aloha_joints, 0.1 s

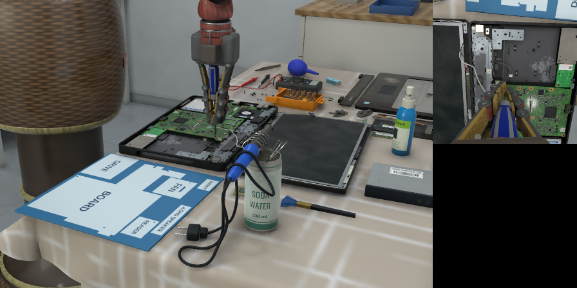R joints 40 29 41 87 0 23 69, 440 -348 64, 0 0 -100, -94 33 0, 10. Torso joints 265. Base. Camera 416 -1443 457, 2 92 -39, 100 -2 1
[0.706, 0.509, 0.717, 1.512, 0.002, 0.404, 1.204, 0.08, 0.265, 0.000, 0.000, 0.000]

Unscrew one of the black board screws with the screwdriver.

[0.707, 0.506, 0.718, 1.516, 0.007, 0.403, 1.678, 0.01, 0.265, 0.000, 0.000, 0.000]
